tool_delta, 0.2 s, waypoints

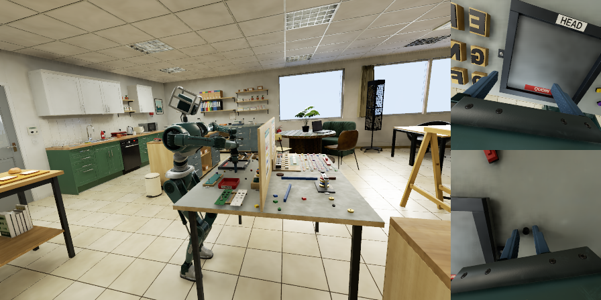R 54 472 1575, 0 100 0, -3 0 -100, 28. L 55 386 1864, 0 100 0, -27 0 -96, 110. Base. Camera 492, -1 19 98, 100 7 0

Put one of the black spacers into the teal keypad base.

R499500508500500500500 L500500500500500500500 B500500500
